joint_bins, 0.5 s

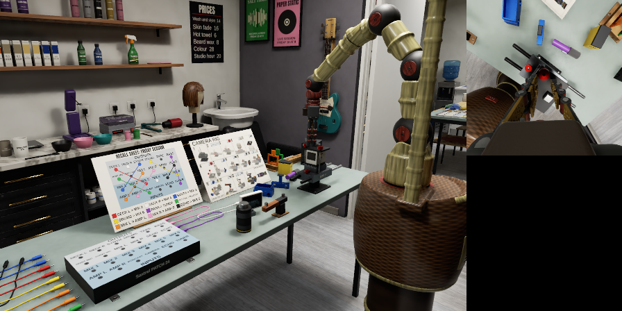R joints 18 2 30 100 0 48 -52, 507 -157 242, 1 0 -100, 55 -84 0, 29. Torso joints 242. Base. Camera -240 1340 629, 61 -74 -27, -77 -64 -1

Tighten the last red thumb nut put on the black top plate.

119 131 127 124 128 129 137 56 128 128 128 128
